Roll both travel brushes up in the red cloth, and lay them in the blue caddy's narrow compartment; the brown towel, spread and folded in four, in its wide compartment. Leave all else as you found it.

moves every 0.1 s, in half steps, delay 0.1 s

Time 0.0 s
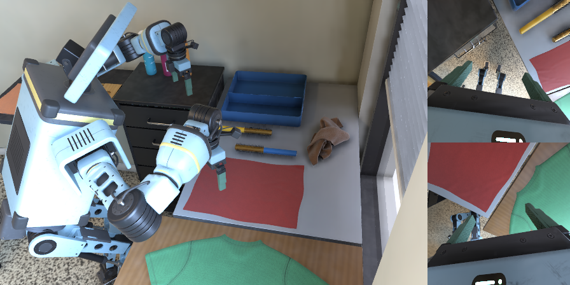C541 R483711455500600500551500414110e441674392 L453704569501600500551500414110e400682615

hold
R500496500 L500496500
R500486500e496480501 L500484500e501492497
R500472500e493462500 L499470498e499478496
R500458500e490448499 L499458498e498464494
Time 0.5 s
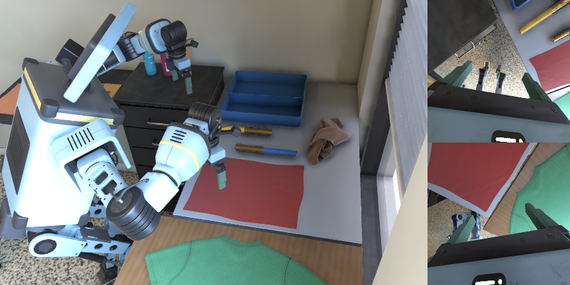C541 R483709455500600500551500414110e441672392 L453702569501600500551500414110e400681615

R499454498502500499500e490444499 L500454500502500499500e496460493
R499452498e490444499 L500452500e496458493
R500456500e493444500 L500456500e495456496
R498456501e494442502 L500456500e492456495
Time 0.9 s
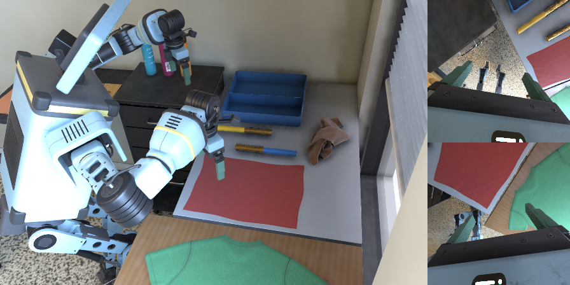C541 R483698454501600501551500414110e438661392 L453691569501600501551500414110e399672613

R498452501e492440503 L500452500e494454494
R500456500e492446503 L500456500e494458494
R500468500e494456499 L500466500e493466497
R500464500e493450500 L500462500501500497500e492464495
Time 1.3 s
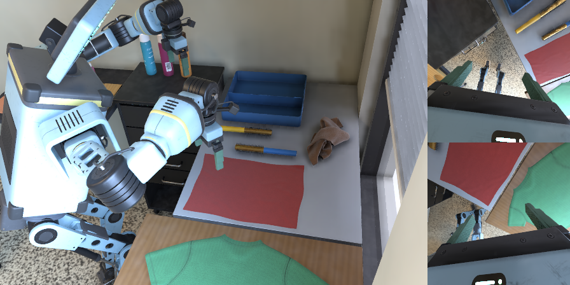C541 R482689455501600501551500414110e437648393 L453682569501600501551500414110e398662611

R500460500e491446501 L499460498e491460494
R500464500e493450500 L497464499500500500500e493464493
R499466498e493450500 L500466500e493466490
R500464500e491446501 L503466501e492464488
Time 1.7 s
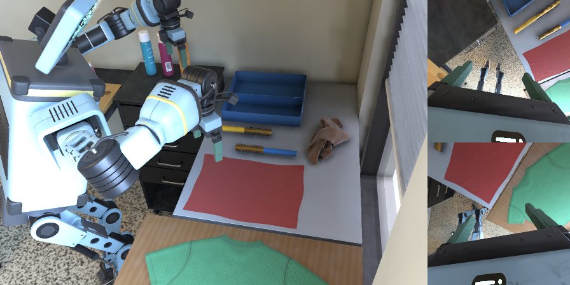C541 R482681454501600501551500414110e436637393 L453674569502600501551500414110e397654610

R500466500e492444503 L500468500e490464488
R500474500e495442503 L501478502498500501500e488468489
R503488501498500501500e496454505 Le489478490
R503502501e501478504 L501506502499500503500
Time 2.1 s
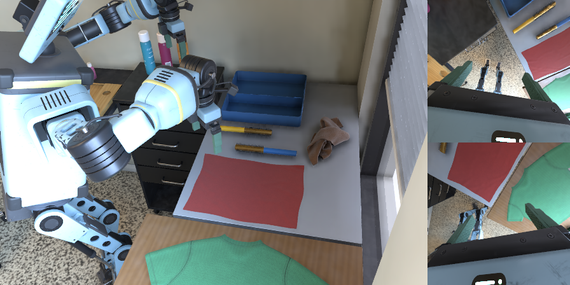C541 R482674454501600500551500414110e434625393 L453667569502600501551500414110e394647607

hold
R500498500
hold
hold
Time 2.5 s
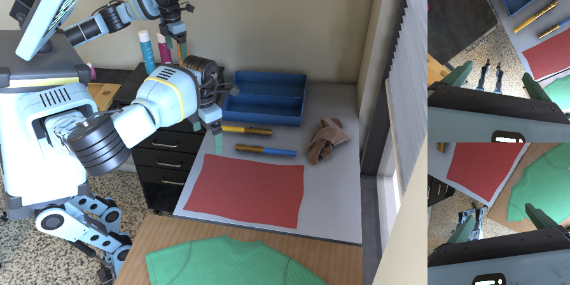C541 R483675455500600500551499414110e434622394 L453669569500600500551500414110e394646607

B501500498
B504499492
B509499481
B514498469
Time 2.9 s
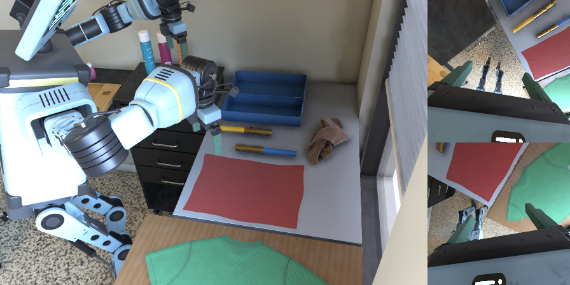C541 R482675453501600500549499413110e434622393 L455668567501600500549500413110e396646607

B519497459
B523496450
B527495441
B530494434
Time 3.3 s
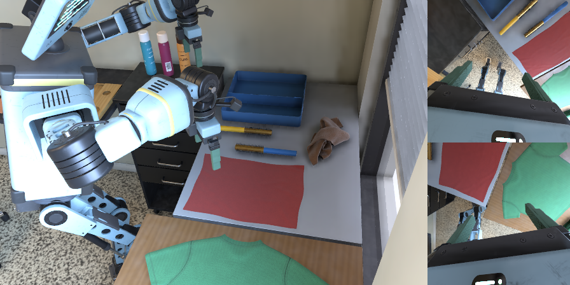C541 R483675441501600500539499408110e427622387 L469668558501600500539500408110e415646603

B532494429
L502500499 B534493424
B535493422
B536493421
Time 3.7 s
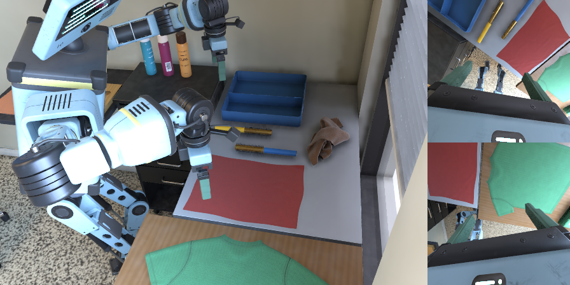C541 R479675414501600500516500401110e414622376 L494668531500600500516500401110e448646590

B535493424
B533493426
B531494431
B529494436
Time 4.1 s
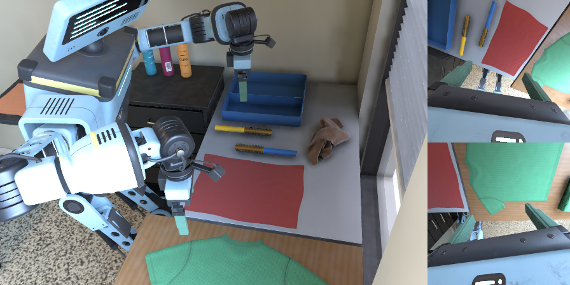C541 R470675390500600500493500400110e398622369 L511669501500600500493500400110e480646569

B526495443
B521496453
B517497463
B512498473
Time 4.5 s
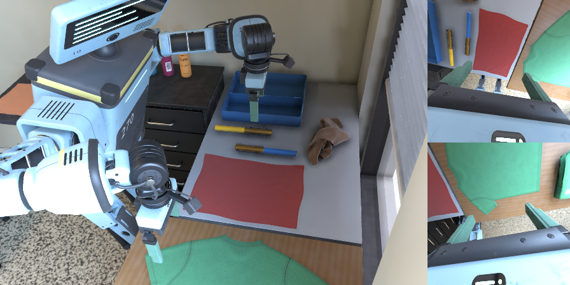C541 R461675375500600500477500403110e384622365 L519669478500600500477500403110e500646548

B507499483
hold
hold
hold
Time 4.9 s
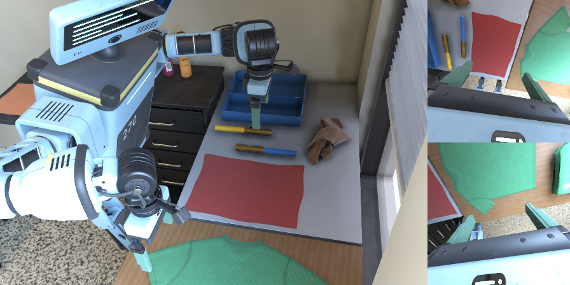C541 R457675372500600500473500404110e380622365 L520668471501600500473500404110e506646541

hold
hold
hold
hold
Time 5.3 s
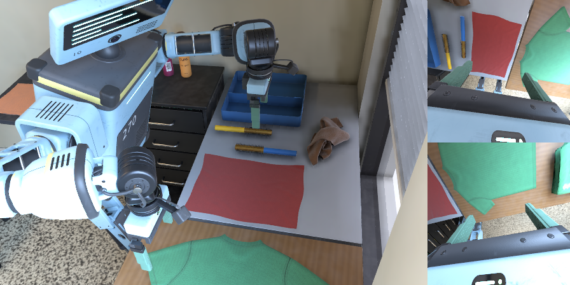C541 R457675372500600499473500404110e380622365 L520668472501600500473500404110e506646541

R496502498
R494508494502498499500
R492514491e490516495
R489520486503498501500e485516495
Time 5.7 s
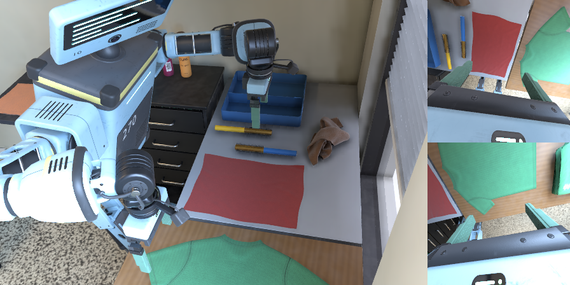C541 R456676371501600500473500404110e379623364 L520668472501600500473500404110e506646541

R486524485504496499500e484524494
R485530488506494498500e480534491
R485538491506492498500e482540490
R486544493506488498500e483546489
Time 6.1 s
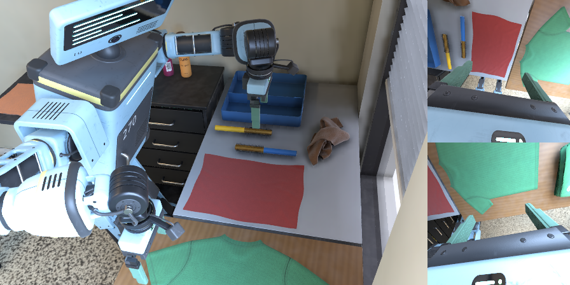C541 R453682368501600504477504403110e376629363 L520668472501600500473500404110e506646541

R488548496508486497500
R492554503508484497500e491554489
R499558510508480497500e500562488
R505562518508478497500e505562490
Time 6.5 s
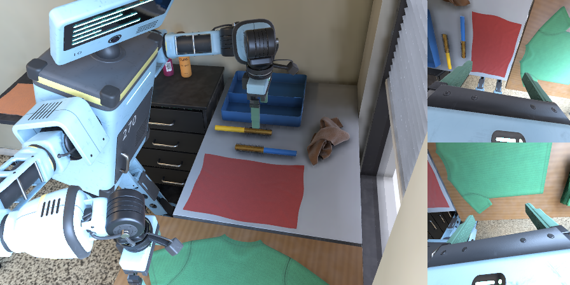C541 R451691367502600509486509401110e372640361 L519668472501600500473500404110e506646541

R510564527509474496500e513564491
R517560537509468496500
R525558546507464496500e531564492
R530562554507462496500
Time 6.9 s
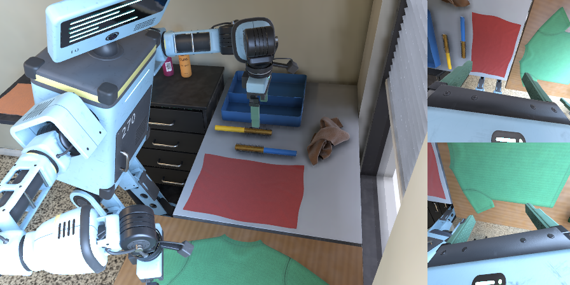C541 R453707374502598517509517402110e375654359 L519668472501600500473500404110e505645541

R540548562505456492500e547556496
R540540565502456492500e552548499
R538538566500456493500e558538501
R539534568498454494500e563530502
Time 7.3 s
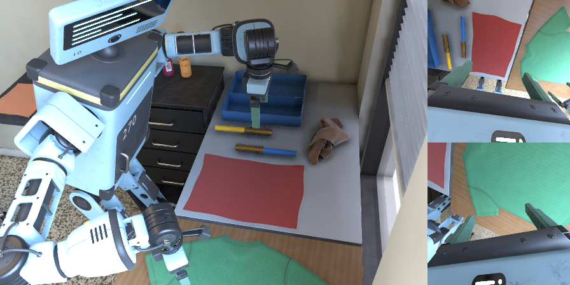C541 R461718387500598520540519410110e385667358 L520668472501600500473500404110e506646541

R538526566496454493500e568526506
R535520565494454494500e566518507
R532516560493454493500e566510510
R530512554490456492500e563502509
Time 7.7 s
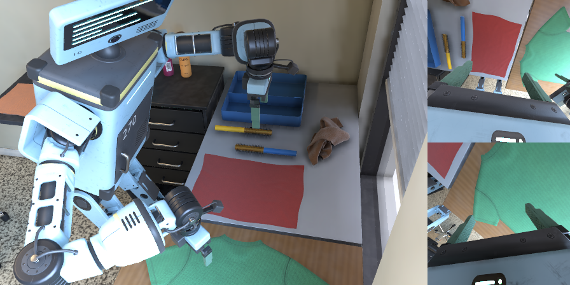C541 R468723400498598518566515427110e400672359 L520668472501600500473500404110e506646541

R527508549490460495500e559498510
R523504542490464495500e555494512
R520504535490466495500e547488510
R517504530491470497500e543488510
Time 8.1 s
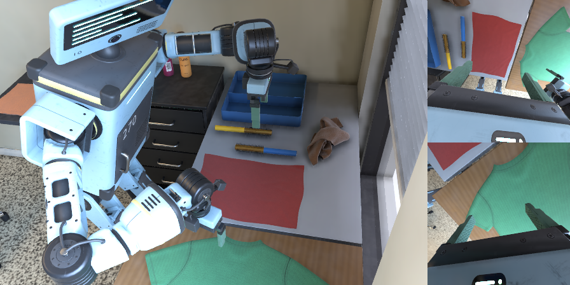C541 R474725410498600509586507450110e413672361 L520668472501600500473500404110e506646541

R514500525491476497500e535488510
R509500518492480495500e527490509
R508502512493484497500e520492506
R505500508494488499500e515494505
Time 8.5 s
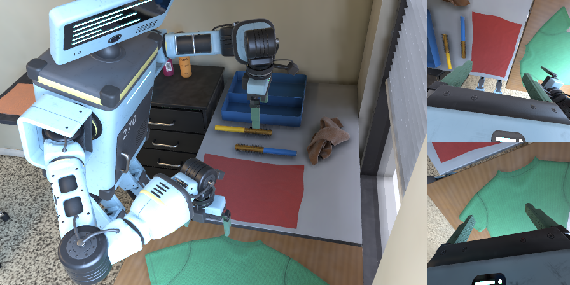C541 R477726416500600502595501469110e421670364 L520669472501600500473500404110e506646541

R503498505e508496502
Re503498501
hold
hold
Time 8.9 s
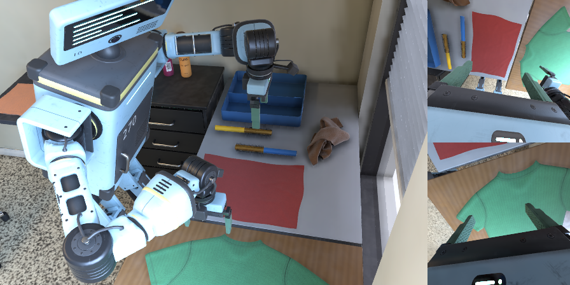C541 R478726417500600500596500473110e423669364 L520668472501600500473500404110e506646541

hold
L503516512e505502518
L506534524500500500460e509502539
L512558545500498500460e513502563
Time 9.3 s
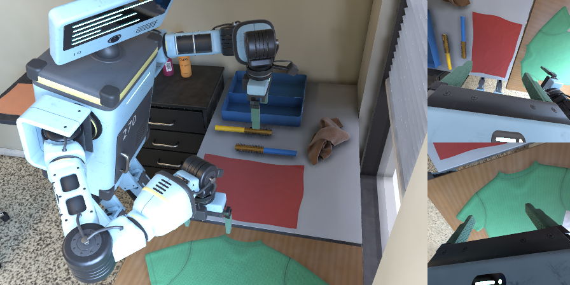C541 R478726417500600500596500473110e423669364 L520671473501600500473500404110e506646542

L515578560500498500460e511500583
L517592570500498500460e509504592
L517596575499500503472e506524587
L517598575499500503500e502546580
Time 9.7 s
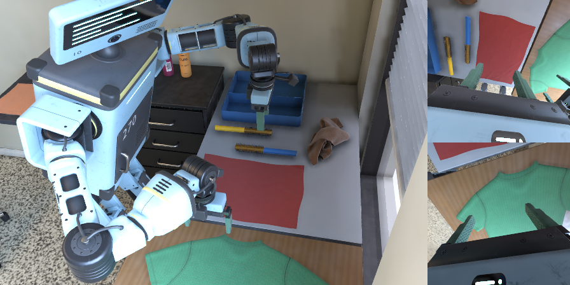C541 R478726417500600500596500473110e423669364 L523688486501600500474500404059e509647559

L517596575e497550576
L517598575500498500500e492550572
L517598575e487548568
L519596573e482554564
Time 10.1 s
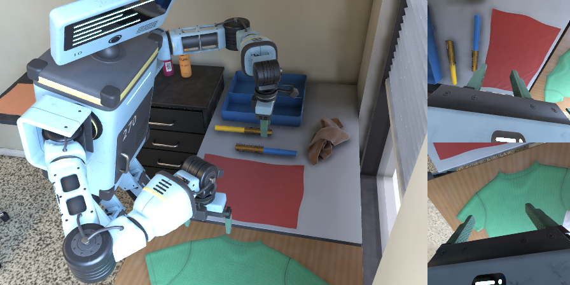C541 R478726417500600500596500473110e423669364 L527707501500600500474500403052e508657576

L516598573501498502500
L517594570
L516584566
L511566550
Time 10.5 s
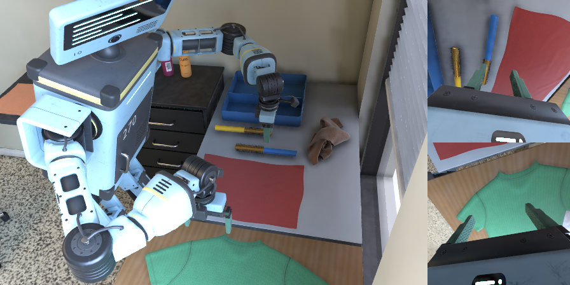C541 R478726417500600500596500473110e423669364 L531730518500600500475500403052e504668589

L507544533
L505520516
hold
hold
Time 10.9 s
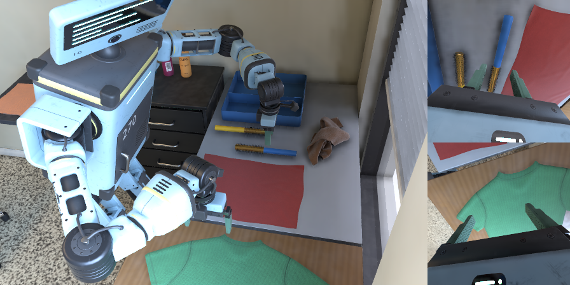C541 R478726417500600500596500473110e423669364 L533739525500600500475500403052e501672594

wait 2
L500510500
L500522500
L502540499
L502552499
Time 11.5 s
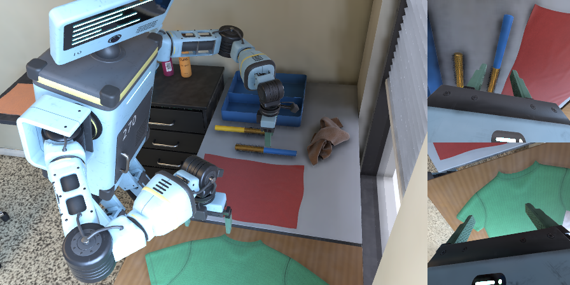C541 R478726417500600500596500473110e423669364 L533740524500600500475500403052e501673594

L502560499e499522491
L503556501e499518491
L501544502
L500528500
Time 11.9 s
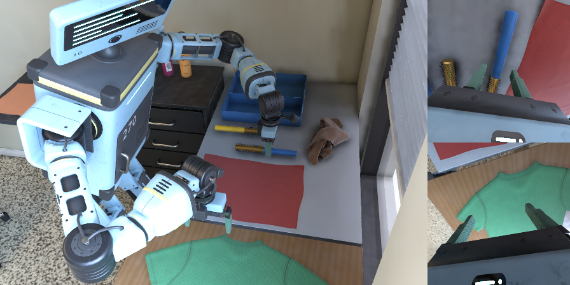C541 R478726417500600500596500473110e423669364 L533753524500600500475500403052e501678592

L500514500
hold
hold
L500500500500500500460
